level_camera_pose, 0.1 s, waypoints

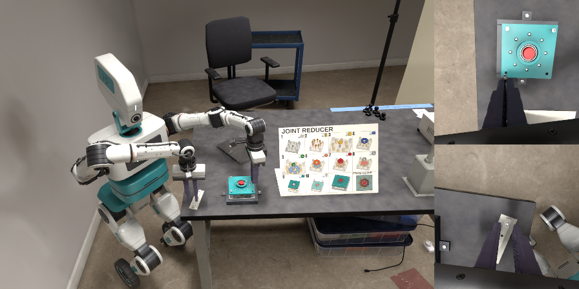R -160 932 943, 0 100 0, -100 0 2, 21. L 103 870 970, 0 100 0, -16 0 99, 3. Base. Camera 990, -3 57 82, 100 6 0
R460733486500600500400500502021 L526717492500600500484500599003 B500500500

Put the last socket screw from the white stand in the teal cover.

R460736485500600501400500502021 L526717492500600500484500599000 B501500500
